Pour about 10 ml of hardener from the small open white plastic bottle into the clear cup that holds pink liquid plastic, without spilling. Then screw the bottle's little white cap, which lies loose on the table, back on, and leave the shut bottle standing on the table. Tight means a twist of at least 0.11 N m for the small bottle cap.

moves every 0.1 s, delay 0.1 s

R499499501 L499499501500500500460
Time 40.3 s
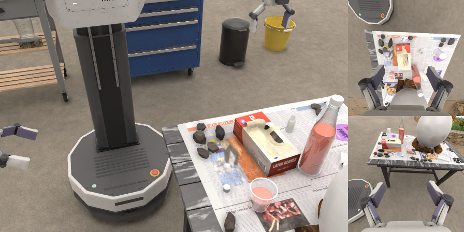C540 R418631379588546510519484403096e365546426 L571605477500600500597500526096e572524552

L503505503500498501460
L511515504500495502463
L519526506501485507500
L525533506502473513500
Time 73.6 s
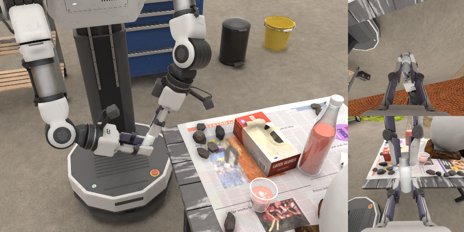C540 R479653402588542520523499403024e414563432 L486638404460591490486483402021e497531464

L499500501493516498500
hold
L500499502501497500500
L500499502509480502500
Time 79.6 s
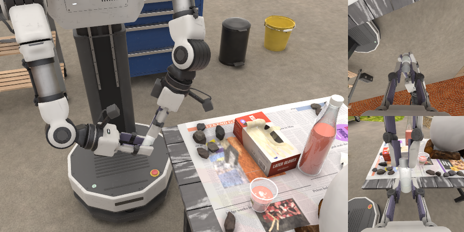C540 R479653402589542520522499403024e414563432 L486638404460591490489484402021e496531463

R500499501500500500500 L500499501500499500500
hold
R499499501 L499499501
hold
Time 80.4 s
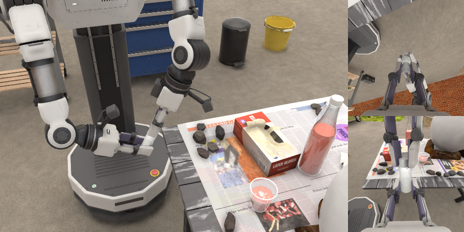C540 R479653402588542520523499403026e414564432 L486638404460591489487483402021e496531463

hold
R498498501 L500498501
R491495500 L505490502
R482491498 L512482504
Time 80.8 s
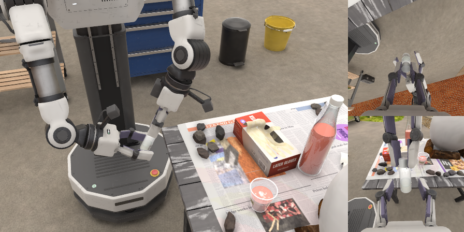C540 R479653402589542520522499402060e414563432 L486638404460591489487483402021e496531463

R473486495 L527485504500503497500
R468483494 L541498504501506494500
R469485494 L551517501501510490500
R476488495 L555532499501512487500
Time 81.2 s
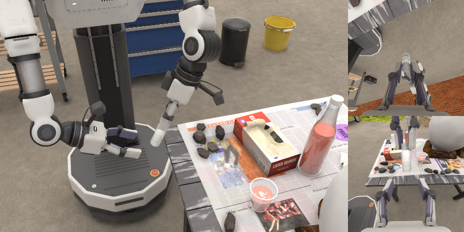C540 R470648400589542519522499402060e408558430 L495634405462592491483483403021e503529465

R486493497500499500500 L554540498501514485500
L554542498500514485500
L553542499500514485500
L553544500500514484500
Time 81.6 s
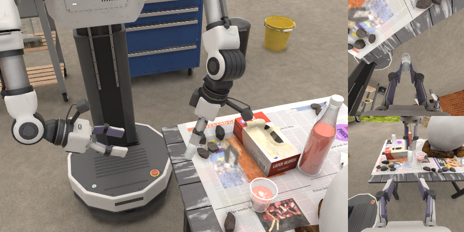C540 R464645398589542520522499402060e403555428 L516647403477597498464489407021e514541462

L547547500500514485500
L540551499500513486500
L527550500500510489500
L516544500
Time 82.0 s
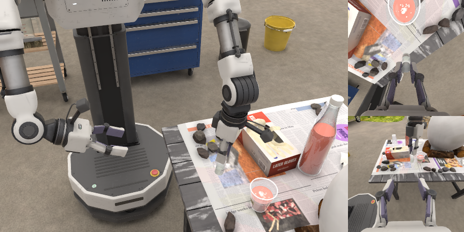C540 R464645398589542520522499403060e403555428 L534665402494600501447498415021e520558459

L507532501499502497500
L502522502
L500514502
L499512501
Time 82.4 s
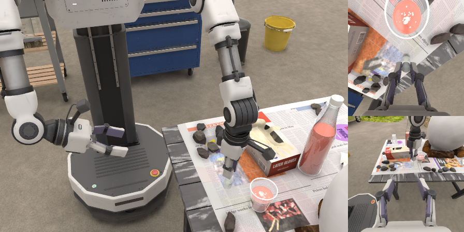C540 R464645398589542520522499403060e403555429 L539679402500600501443500418021e521571458

L499508501
hold
hold
hold
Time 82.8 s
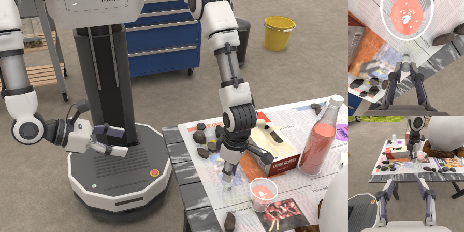C540 R464645398589542520522499403060e403555428 L539683402500600500443500418021e521574458

hold
hold
R499498502
hold
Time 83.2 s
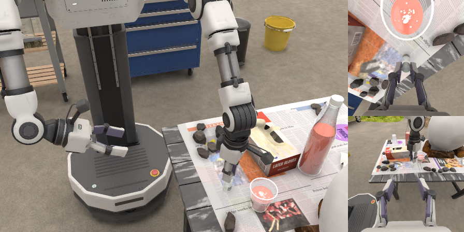C540 R464645398589542520522499403060e403555428 L539683402500600500443500418021e521574458

hold
R499499502
hold
hold
